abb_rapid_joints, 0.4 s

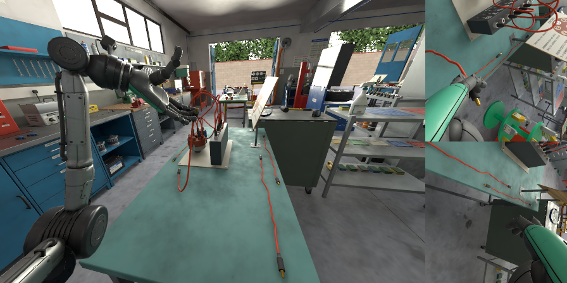R joints 93 67 -29 110 78 -114 -31, 458 -380 1149, 22 -56 -80, 67 68 -30, 96, tips 15 -36 106, 21 130 107, 4 130 108, -13 131 104, -30 124 85. L joints 74 25 0 105 72 -100 137, 561 148 1227, 31 -94 12, -52 -7 85, 96, tips 15 36 106, 21 -130 107, 7 -130 108, -16 -130 105, -31 -125 83. Torso joints 171. Base. Head 12 12. Camera 193 20 1247, 89 20 -41, 20 -98 -4
T_ROB_R: MoveAbsJ [93.0,66.9,-28.6,109.7,78.0,-113.8,-31.0], vmax, fine, tool0;
T_ROB_R: g_MoveTo 96.0;
T_ROB_R: Set_thumb [14.7,-36.3,106.3];
T_ROB_R: Set_index [20.7,129.6,106.8];
T_ROB_R: Set_middle [4.3,130.2,108.0];
T_ROB_R: Set_ring [-12.6,130.6,104.2];
T_ROB_R: Set_little [-30.2,123.5,85.3];
T_ROB_L: MoveAbsJ [73.6,24.6,-0.2,104.9,72.0,-99.8,137.4], vmax, fine, tool0;
T_ROB_L: g_MoveTo 96.0;
T_ROB_L: Set_thumb [14.7,36.2,106.4];
T_ROB_L: Set_index [20.8,-130.1,107.2];
T_ROB_L: Set_middle [6.6,-129.7,108.1];
T_ROB_L: Set_ring [-16.1,-130.0,104.9];
T_ROB_L: Set_little [-31.0,-125.0,83.3];
Set_torso [171.0];
Set_base [0.0,0.0,0.0];
Set_head [11.9,12.0];

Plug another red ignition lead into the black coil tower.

T_ROB_R: MoveAbsJ [92.8,67.1,-28.5,109.8,78.0,-113.7,-31.0], vmax, fine, tool0;
T_ROB_R: Set_thumb [15.5,-36.8,106.4];
T_ROB_R: Set_index [20.6,129.3,107.4];
T_ROB_R: Set_ring [-12.6,130.7,104.2];
T_ROB_R: Set_little [-30.7,125.1,83.1];
T_ROB_L: MoveAbsJ [71.6,30.3,-11.9,110.5,80.9,-100.0,137.8], vmax, fine, tool0;
T_ROB_L: Set_thumb [14.5,36.4,106.5];
T_ROB_L: Set_index [21.6,-130.2,106.8];
T_ROB_L: Set_middle [-16.4,-127.0,106.5];
T_ROB_L: Set_ring [7.9,-126.1,103.7];
T_ROB_L: Set_little [-31.8,-124.4,83.8];
